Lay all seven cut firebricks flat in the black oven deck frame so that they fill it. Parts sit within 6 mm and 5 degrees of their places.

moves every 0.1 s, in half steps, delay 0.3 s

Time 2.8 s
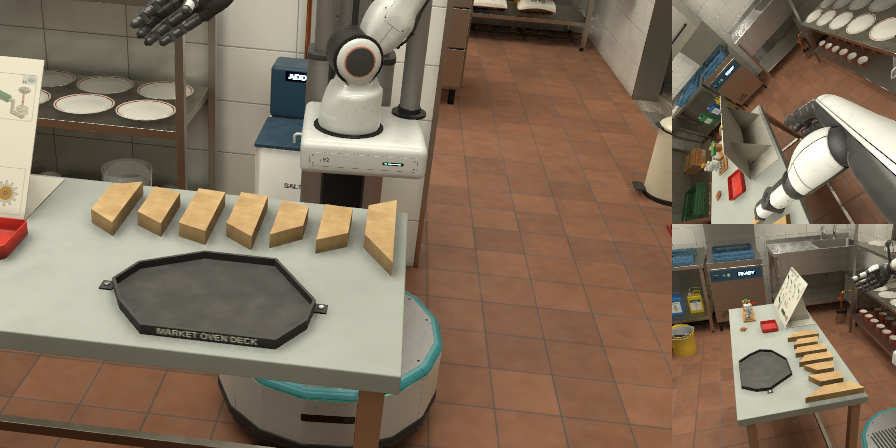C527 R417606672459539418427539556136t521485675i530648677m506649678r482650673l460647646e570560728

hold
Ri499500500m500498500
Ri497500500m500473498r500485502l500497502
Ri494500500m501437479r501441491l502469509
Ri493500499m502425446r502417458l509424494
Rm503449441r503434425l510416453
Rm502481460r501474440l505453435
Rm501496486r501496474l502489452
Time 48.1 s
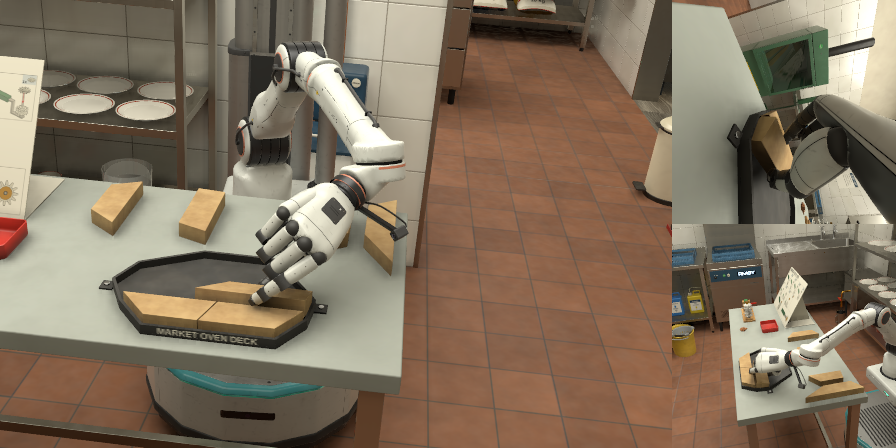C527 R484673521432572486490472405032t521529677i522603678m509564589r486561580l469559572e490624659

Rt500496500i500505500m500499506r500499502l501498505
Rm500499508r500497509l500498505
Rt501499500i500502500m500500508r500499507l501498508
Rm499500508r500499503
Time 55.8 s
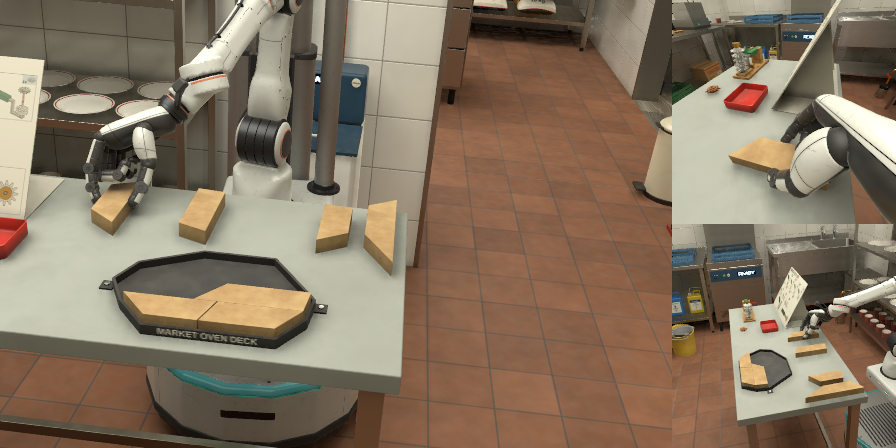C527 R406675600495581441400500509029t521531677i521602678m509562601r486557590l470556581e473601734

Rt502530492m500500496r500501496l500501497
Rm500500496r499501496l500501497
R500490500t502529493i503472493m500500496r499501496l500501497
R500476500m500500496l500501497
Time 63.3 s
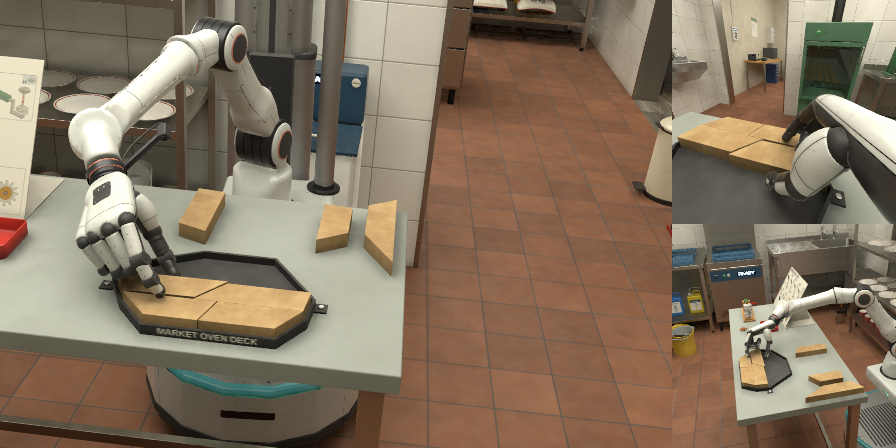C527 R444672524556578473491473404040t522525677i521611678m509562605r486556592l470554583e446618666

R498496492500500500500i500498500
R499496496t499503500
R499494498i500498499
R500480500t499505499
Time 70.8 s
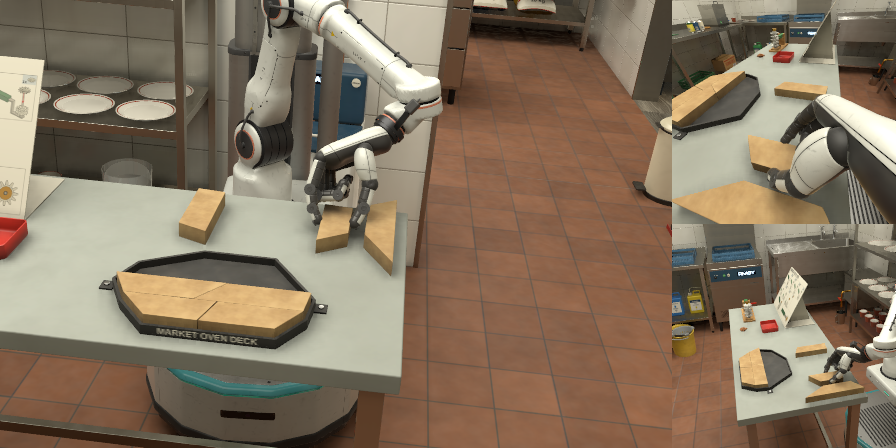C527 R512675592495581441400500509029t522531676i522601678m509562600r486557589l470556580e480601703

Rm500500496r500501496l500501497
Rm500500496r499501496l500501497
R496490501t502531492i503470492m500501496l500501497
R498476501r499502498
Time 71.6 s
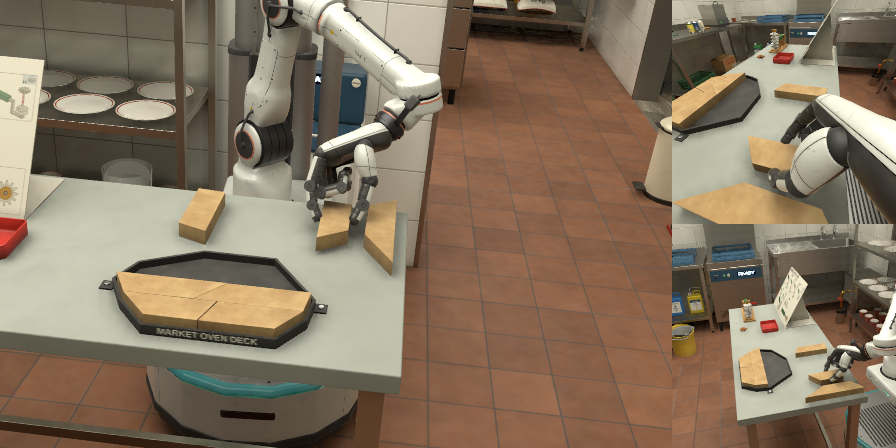C527 R512670592495581442400500508029t520532676i522602678m509563590r486560580l469559573e479601704

R472470470499466504500
R471482466497464505500t504527494i503473493
R471490468497464503500
R472494470497464503500
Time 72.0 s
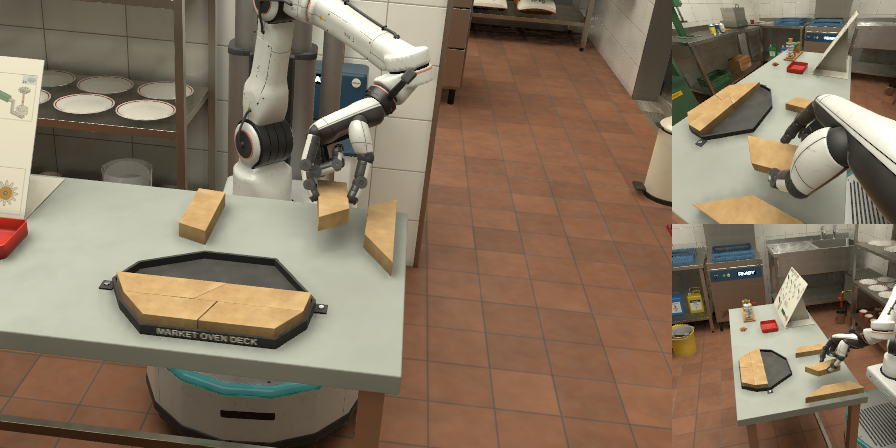C527 R509660587504582442400498490030t520532676i522602678m509564589r486561580l469559572e473600710

R472494470497466503500
R473496468497466503500t503526494i503474494
R473496468497464503500i503475494
R471496468497464503500t503525494
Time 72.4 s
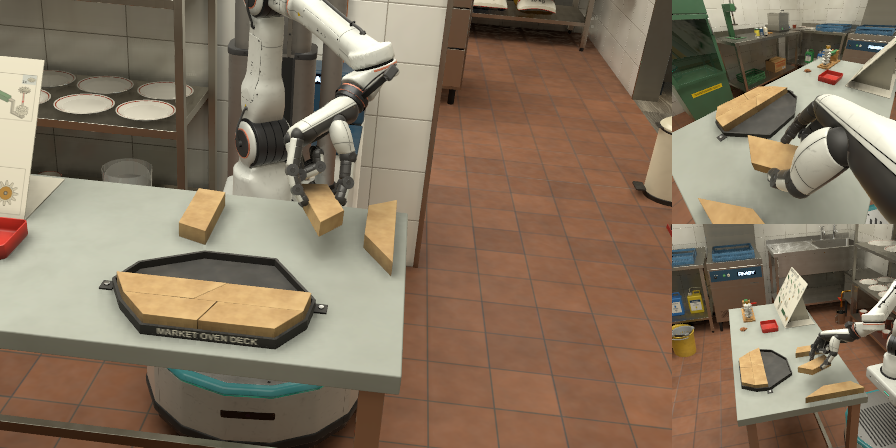C527 R503659579518581444407496464030t521531676i521602678m509564589r486561580l469559572e467599718

R471496468497464503500i503476494
R471498468497466503500t503524495i503477495
R473496468494466502500
R474496470494466502500
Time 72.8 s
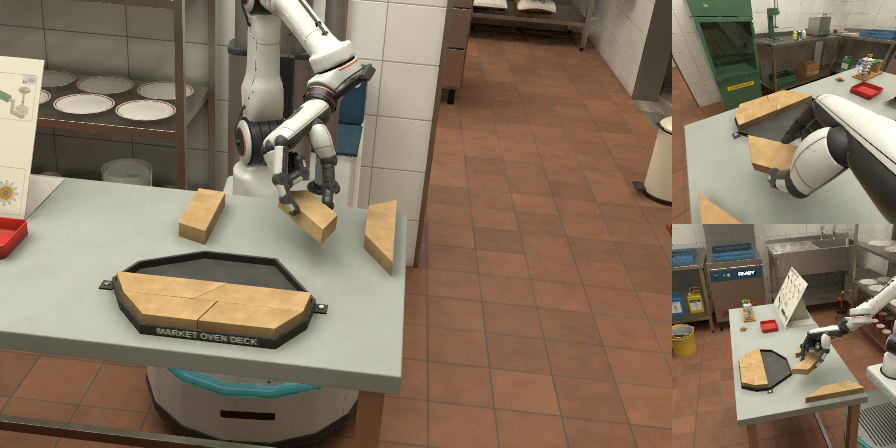C527 R498659572530582451421493439030t521531676i521602678m509564589r486561580l469559572e465599722

R474498472496470501500t503522495i503478495
R477496475496476501500t503521495i503479495
R481496476496478501500
R482496478496480499500t503520496
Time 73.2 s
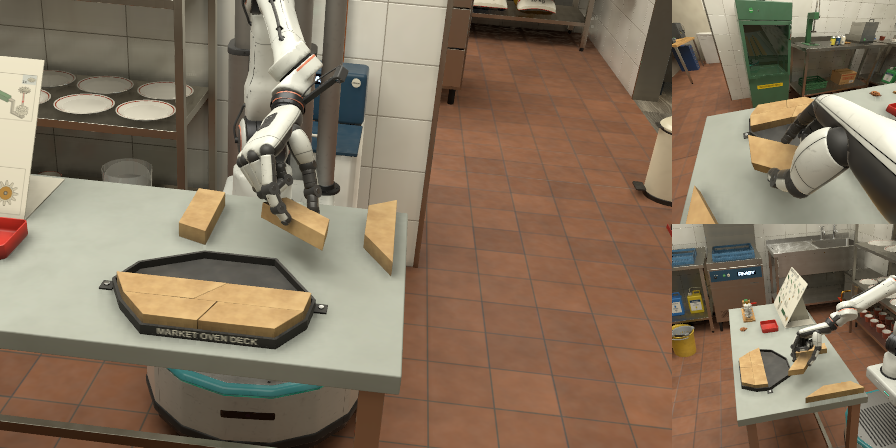C527 R494659565541581458439490421030t521532676i521602678m509564589r486561580l469559572e467599721

R480500480496480499500
R482498480496480499500t502522495i503478495
R482498480496480499500
R481500476496478499500
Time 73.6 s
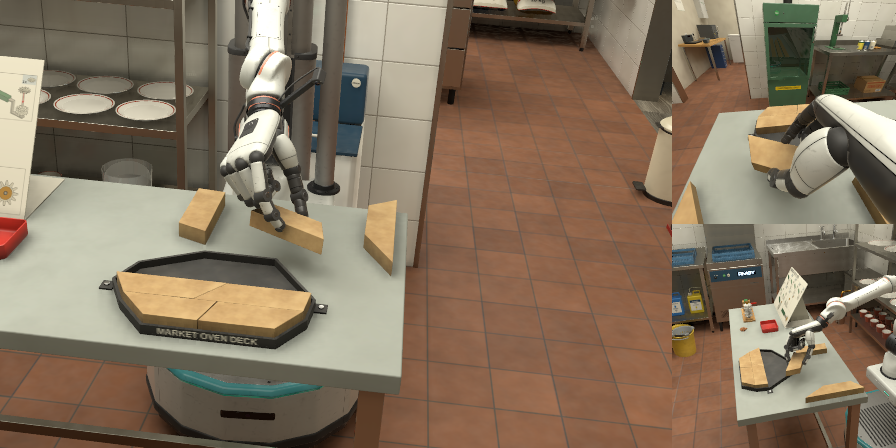C527 R490659560546581464453488413030t521531676i521602678m509564589r486561580l469559572e468599716

R480500472496474499500
R480500472496472499500
R478500473496472499500
R480500472496474499500
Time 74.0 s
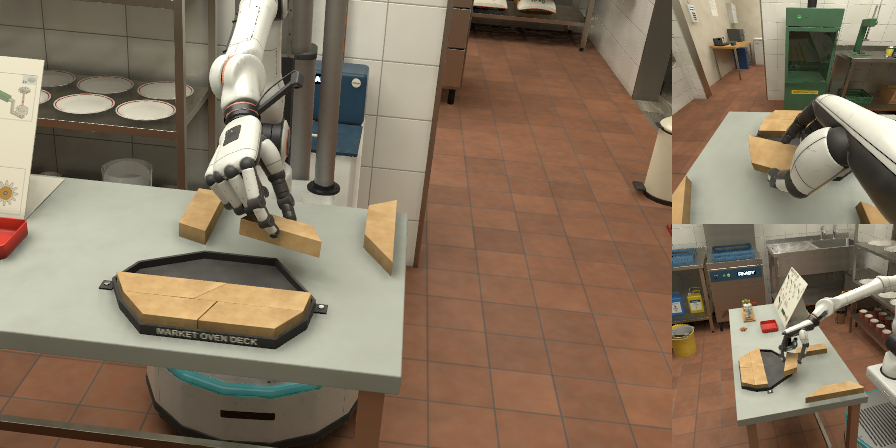C527 R487660555551581471470486406030t521531676i521602678m509564589r486561580l469559572e467600707

R484500477495480497500
R488498487497486497500
R495496495
R498496499498498499500
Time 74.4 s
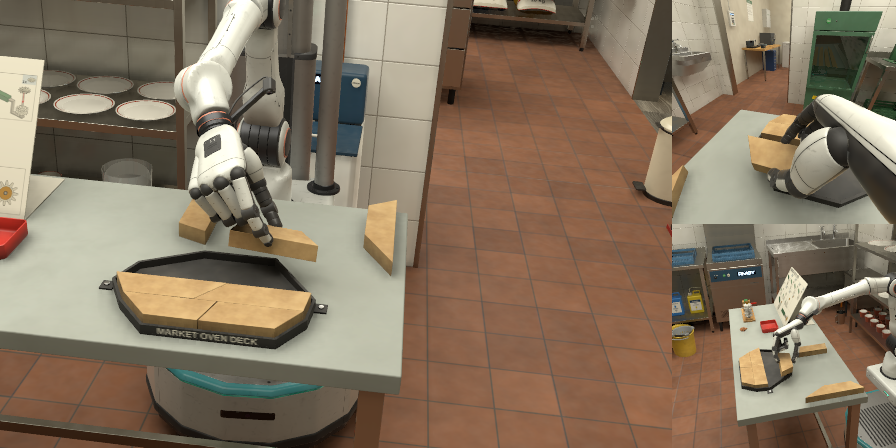C527 R483661549556580480489483402030t521531676i521602678m509564589r486561580l469559572e464602695

hold
hold
hold
hold
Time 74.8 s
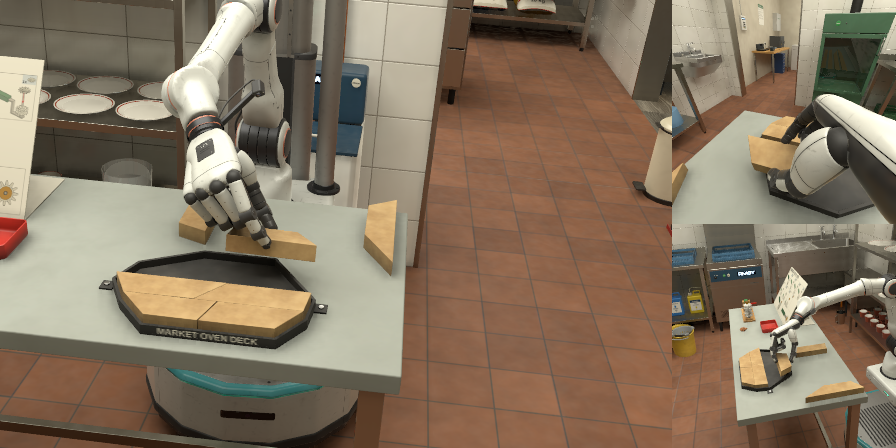C527 R482661548557580481492482402030t521531676i521602678m509564589r486561580l469559572e463602693

R501496504
hold
hold
R499496498
R499498480496500499500
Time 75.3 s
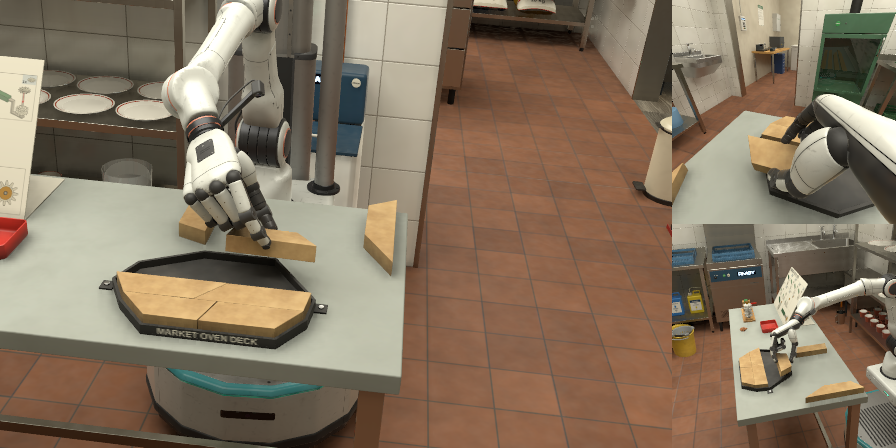C527 R482661549557580481492482402030t521531676i521602678m509564589r486561580l469559572e463602693

R496502460491500498500
R494512452489500499500
R492516454489502499500
R496520468493502498500
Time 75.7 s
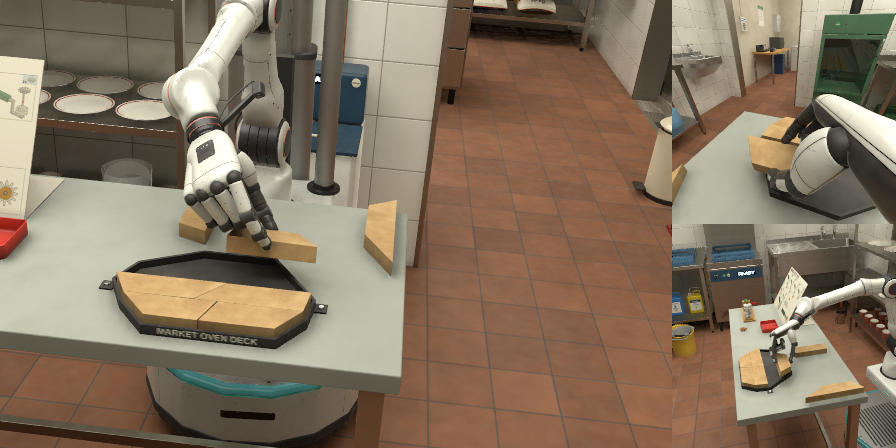C527 R482661545557579479492480402030t521531676i521602678m509564589r486561580l469559572e462604689

R498522486
R499522496
R500518500
R502514499
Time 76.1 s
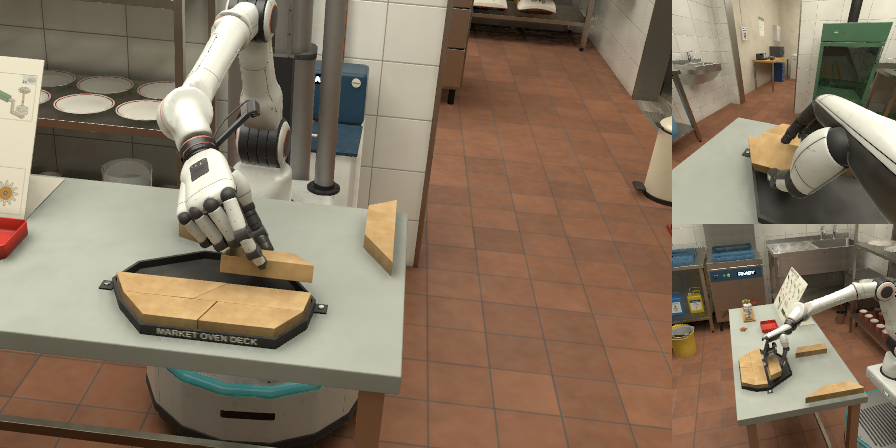C527 R481666536558578476492476403030t521531676i521602678m509564589r486561580l469559572e461606683

R502510499
R500508500
R499506502
hold
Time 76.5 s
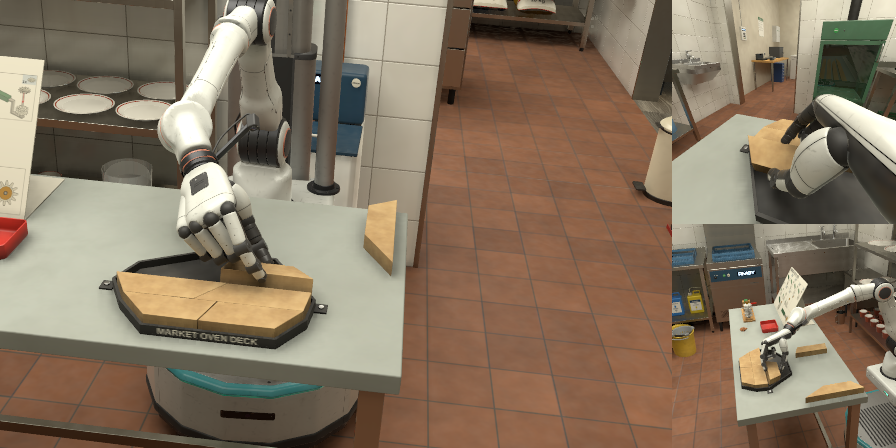C527 R482671535558577475491475404030t521531676i521602678m509564589r486561580l469559572e461607681

hold
R501502502t502517497i502483497
Rt501506499i501494499
Rt500499500i500501500
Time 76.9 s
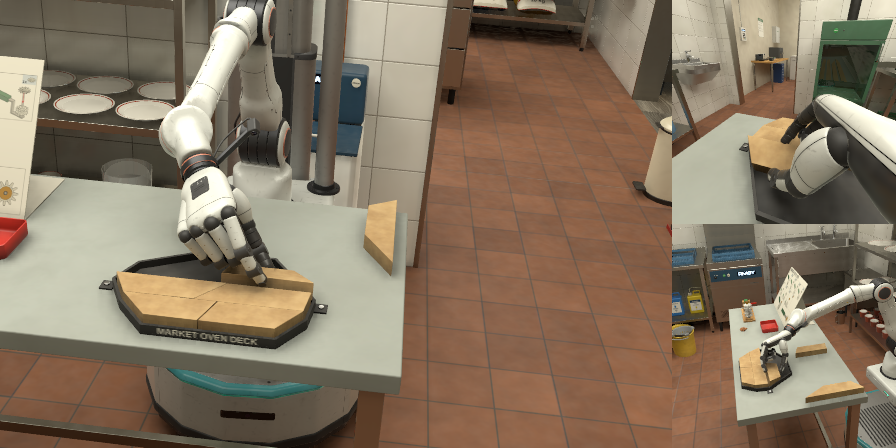C527 R482672535558577474491475404030t521531676i521602678m509564589r486561580l469559572e461607681

Rt500499500i500502500
Rt500499500i500502500
Rt500498500i500502500
Rt500495500i499504500m500499502r500499502l500499502
Ri499505500m500499508r500500505
Rt501498500m500497510r500499506l501498507
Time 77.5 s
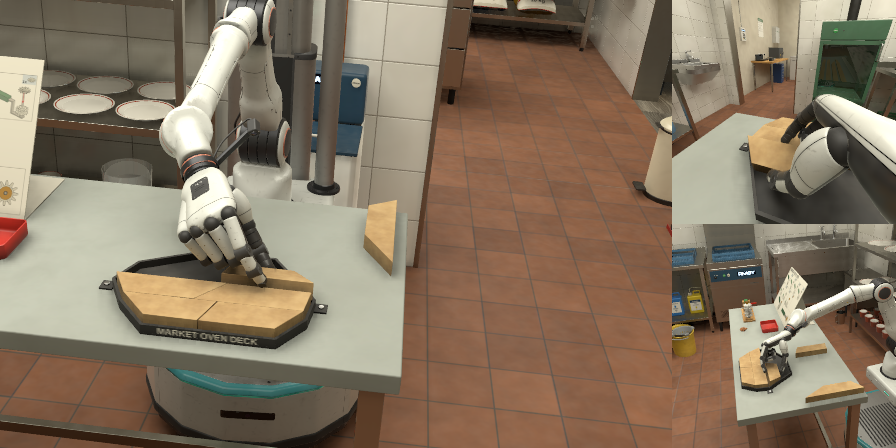C527 R482672535558577474491475404034t521529677i522604678m509564589r486561580l469559572e461607681

Ri500504500m500499510r500499504l501499504
Rm500500507r500495506
Rm500501505r500497507l501498504
R498498501r500499506
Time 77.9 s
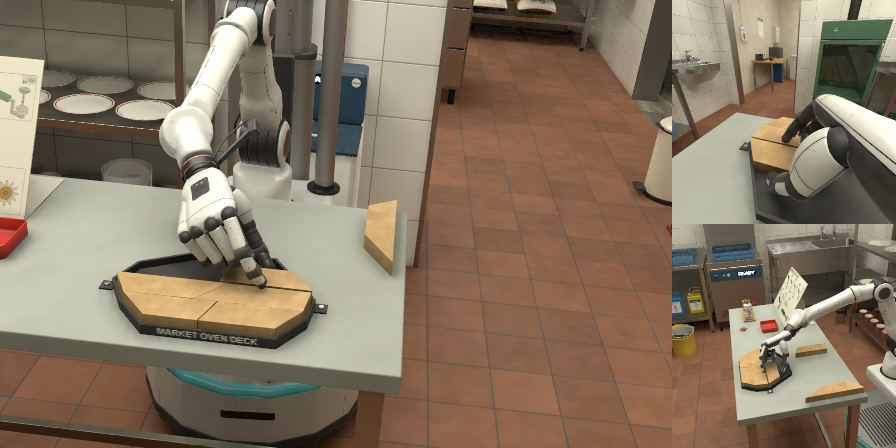C527 R482672535558577475491475404039t521525677i521608678m509561599r486560585l469557578e461607681

R498498499i500499500l501498504
R499496496l500500502
R498496494i499499500l500501502
R498496492i499499500
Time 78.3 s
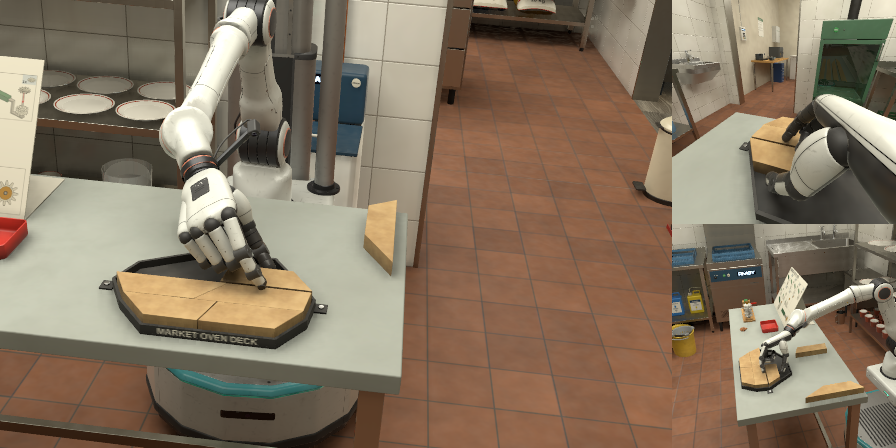C527 R482672535558577475491475404040t522525677i522610678m509562605r486557593l470555582e461607681

R498496494
R499496496i500499500
Rt500502500
R500492500
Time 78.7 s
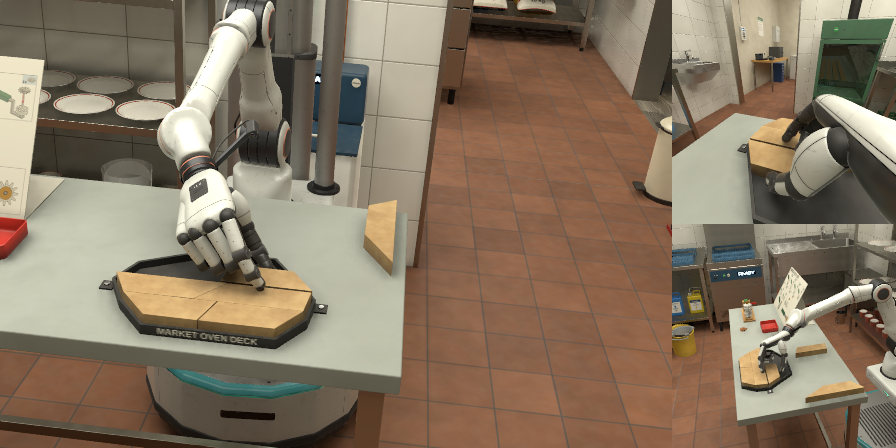C527 R481672533558577475491475404040t522524677i521609678m509562605r486557593l470555584e461608679

R499478502t500503500
R499462502498498501500
R493450512500492506500t500503500
R488448524504486514500t500501500
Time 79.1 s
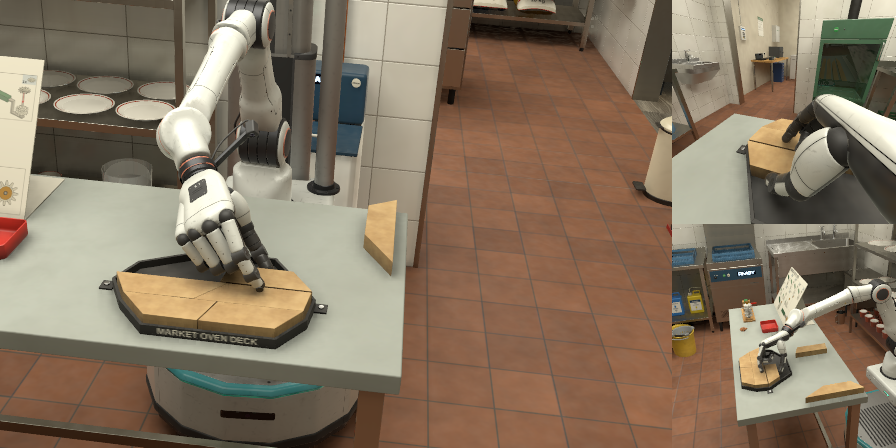C527 R482671533558577475491475404040t521523677i521609678m509562605r486557593l470556584e461608679

R482458534505480519500t500499500
R480474542504474524500
R479488545503470526500
R479492545503470526500
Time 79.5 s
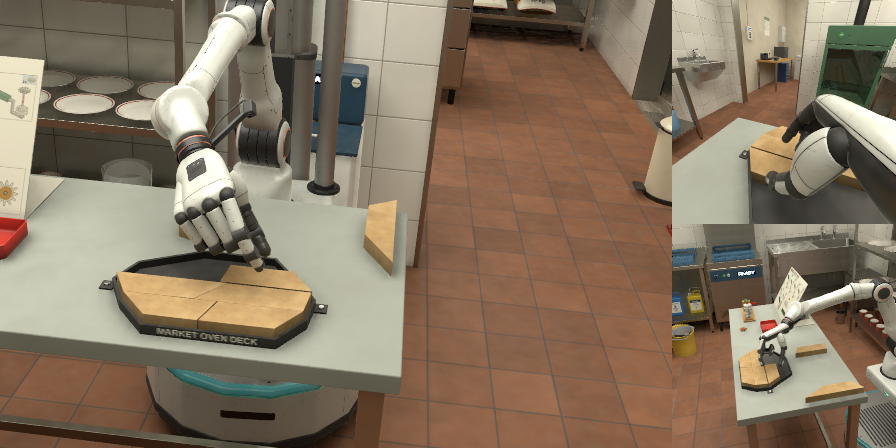C527 R479661536554581480500476403038t522526677i521609678m509562605r486557593l470556585e460607682

R479496547502470524500
R479496547500470525500
R479498547498470525500
R480496549496470524500
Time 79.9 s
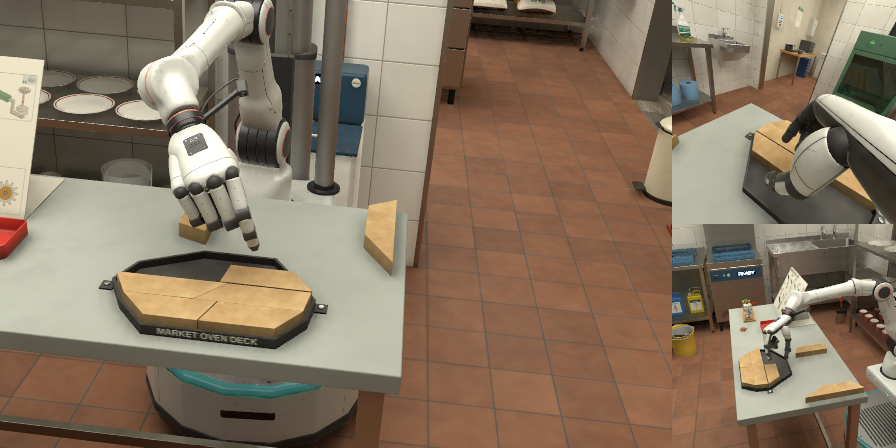C527 R474659546540591491524480405039t522525677i521608678m509562605r486557593l470556585e459606683

R480496549494470524500
R481498548494468524500
R481498548493468522500
R481500548491470521500
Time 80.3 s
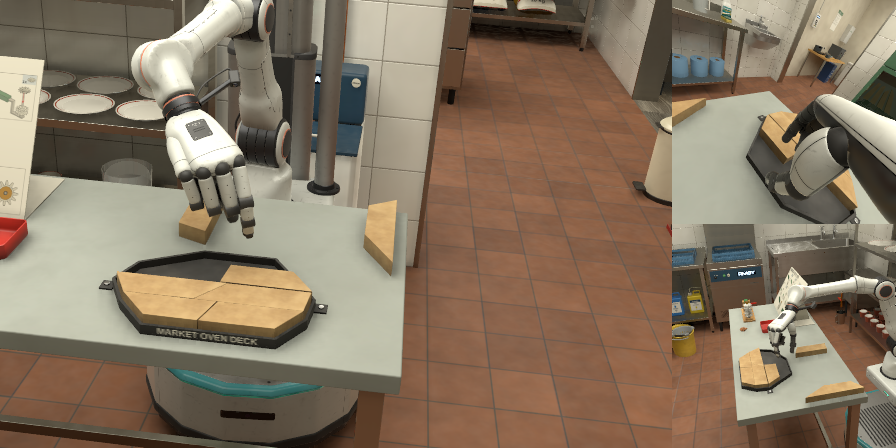C527 R469659557524597494547483413039t522525677i521608678m509562605r486557593l470556585e460605687

R480498549489470521500
R480502551489470521500
R480504551487470520500
R482504550486470518500
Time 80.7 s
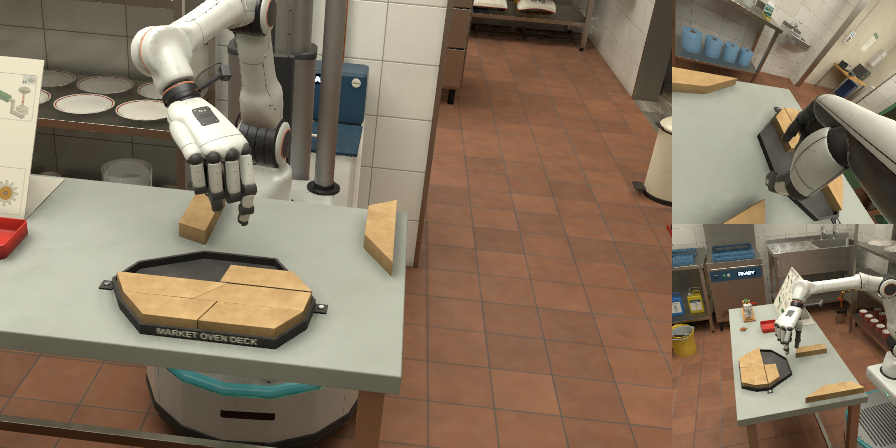C527 R464659567509599490568487428039t522525677i521608678m509562605r486557593l470556585e461603693

R480506549486470516500
R478510549486470516500
R478514549485470514500
R478514551483470513500
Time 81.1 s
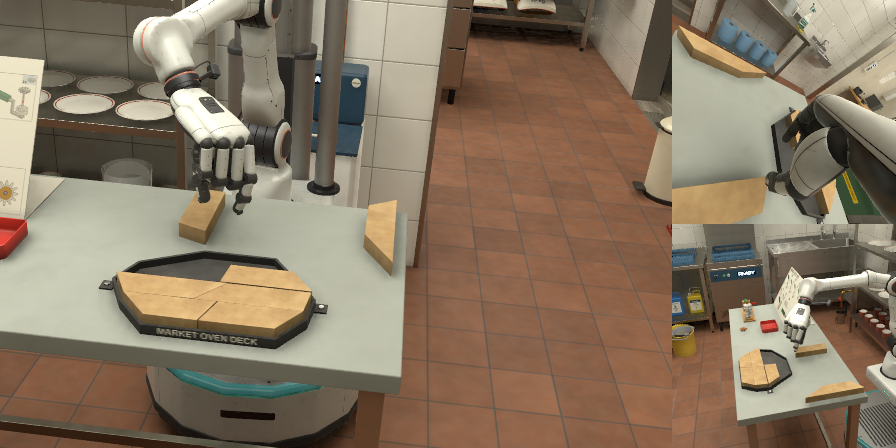C527 R459660577497598479583491446039t522525677i521608678m509562605r486557593l470556585e463600703

R478516549483470513500
R480518549482470511500
R480520544484472508500
R481518540486474508500
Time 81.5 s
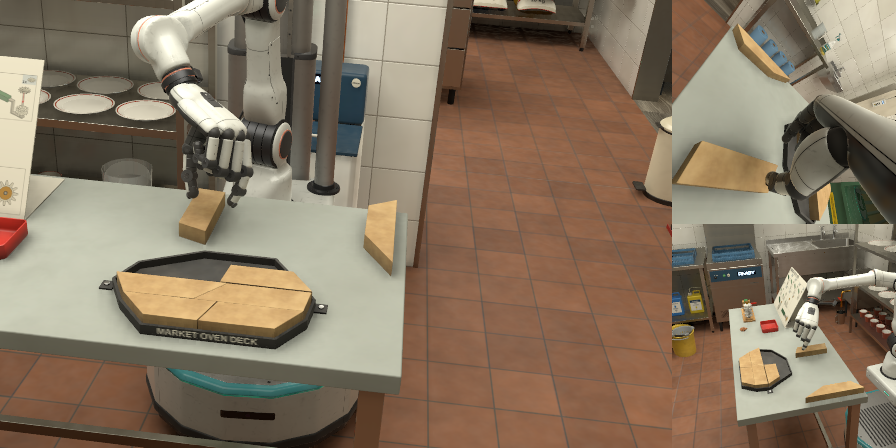C527 R454663586492593464594495467039t522525677i521608678m509562605r486557593l470556585e466599712

R485516529489480505500
R489512521493486504500
R495506512
hold
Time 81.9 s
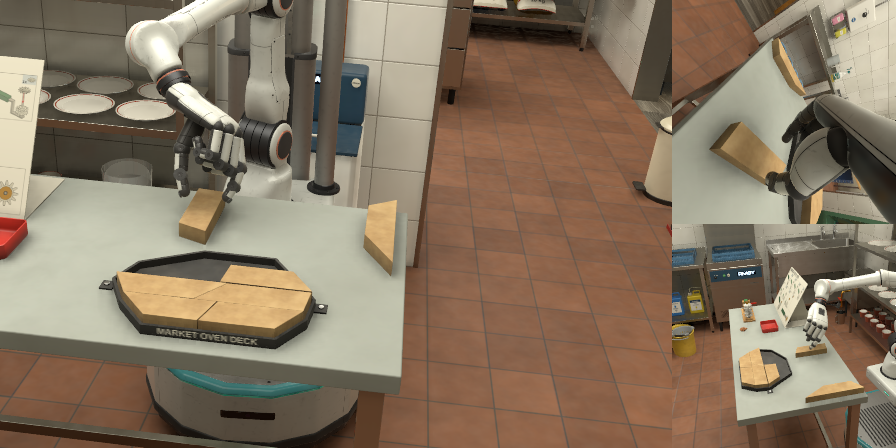C527 R450666595495586450599499487039t522525677i521608678m509562605r486557593l470556585e468599717

hold
R500500500
hold
hold
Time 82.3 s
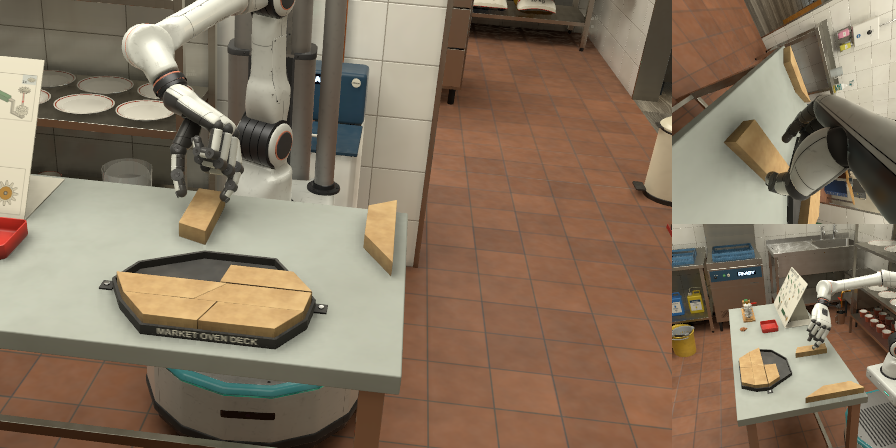C527 R449667597496585448600500491039t522525677i521608678m509562605r486557593l470556585e468599718

R500500500
R498502501
hold
hold
hold
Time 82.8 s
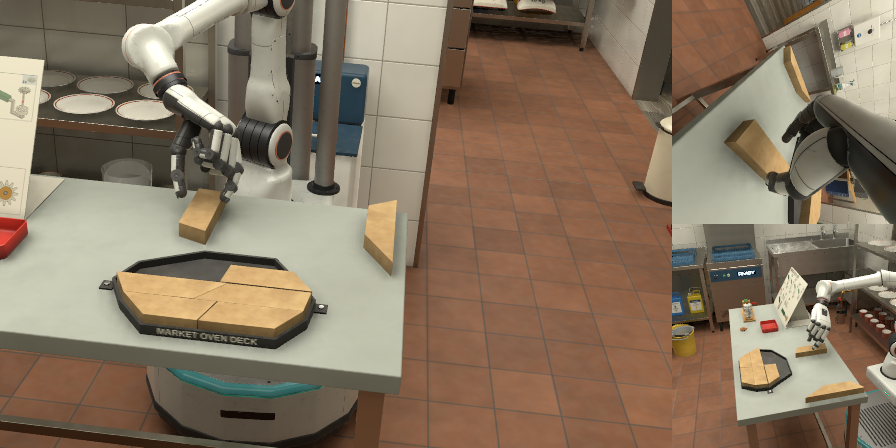C527 R449668596496585448600500491039t522525677i521608678m509562605r486557593l470556585e468599717

R499510498498500501500
R498520499
R498526499498498501500
R500524500
R501520502
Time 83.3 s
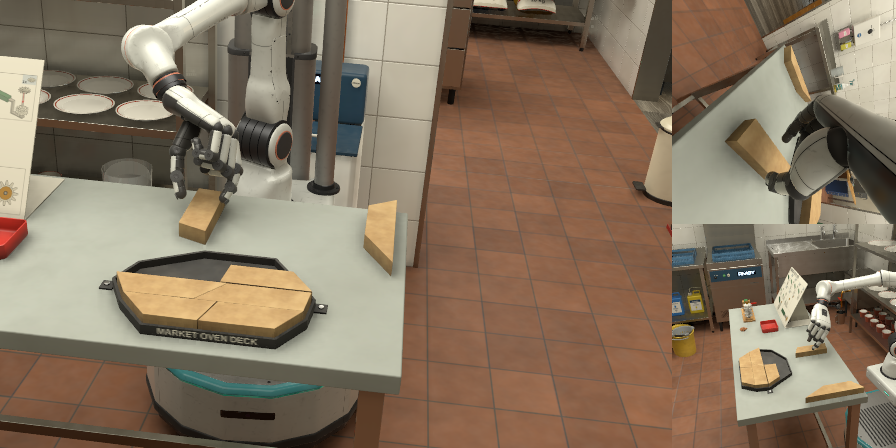C527 R449669596495585448600500491039t522525677i521608678m509562605r486557593l470556585e468599717

R501512502
R500506500
R500502500
hold
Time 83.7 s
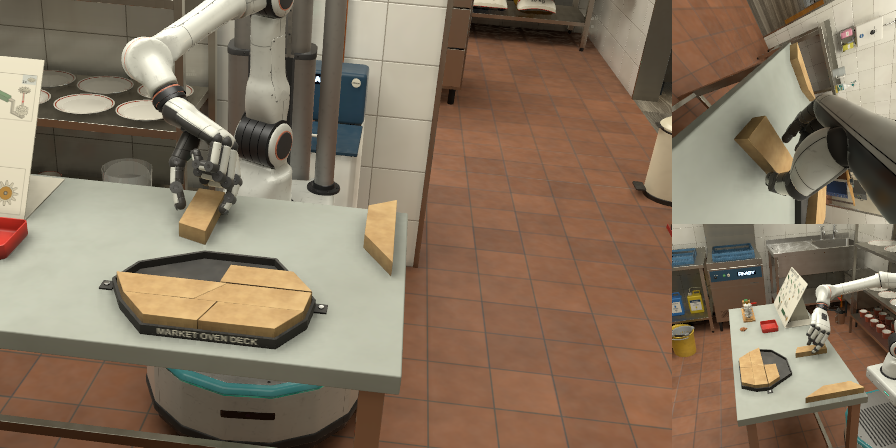C527 R448674596496585447600500492039t522525677i521608678m509562605r486557593l470556585e468599716

hold
Rt500506500i501495500
hold
Rt500506500i500495500
Rt499500500i500495500
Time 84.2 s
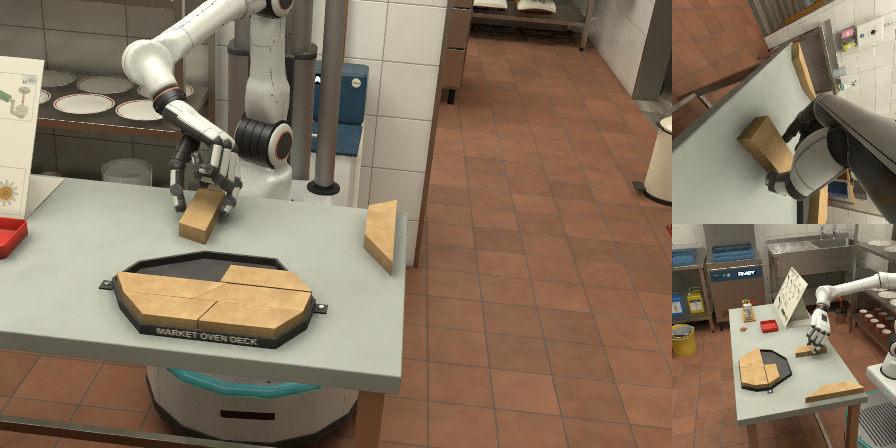C527 R448675596496585447600500492037t522526677i521607678m509562605r486557593l470556585e468599716

Rt500506499i500495499
Rt501518496i502483496m500500497r500501497l501500497
Rt502530492i503473493m500500495r500500496
Rt503532491i504470492r500500496l501501496
Rt503533491i504469492m500500495r500500496l501501496
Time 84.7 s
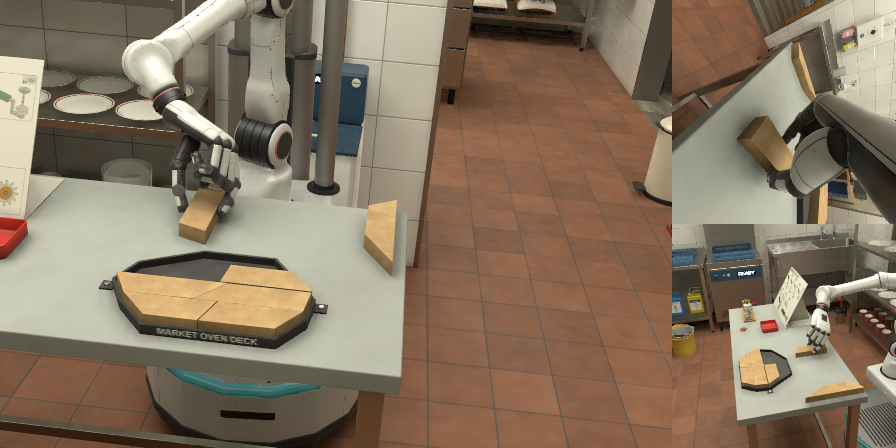C527 R448675596496585447600500492030t521531677i522603678m509562604r486557593l470556584e468599716

Rm500500496r500500496
Rm500500496r500501496l500501497
Rt502532491m500500496r499501496l500501497
hold
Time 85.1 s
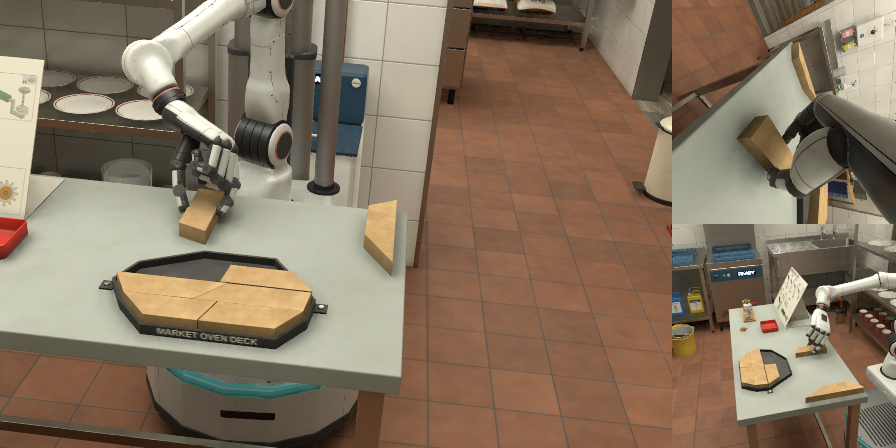C527 R448675596496585447600500492028t522532676i522602678m509562597r486557587l470557578e468599716

Rt502530492i503471492m500500496r500501496l500501497
R501490502
R501476502m500501497l500501497
R499452498500502500500t502529493i503472493m500502498r499502498
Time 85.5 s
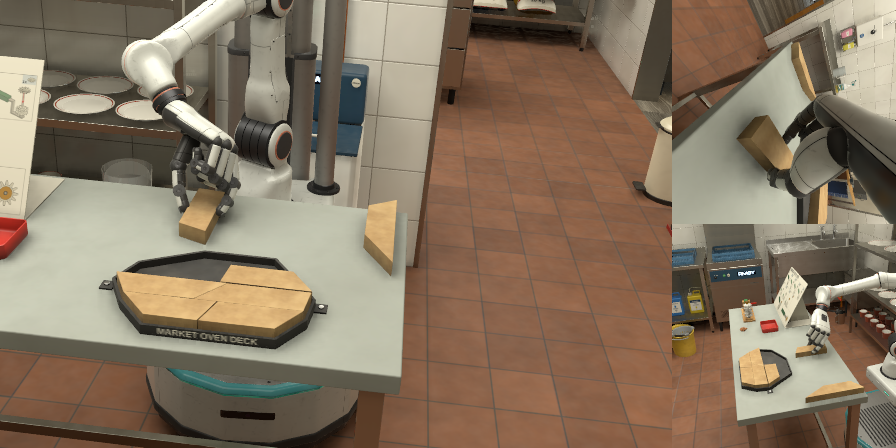C527 R448675596496585447600500492029t522532676i522602678m509562593r486558583l470558575e468599716

R501432496500506500500
R501428487499516498500r499502499
R502448477499528498500t502528493i504473493
R504468466499534496500t501527493
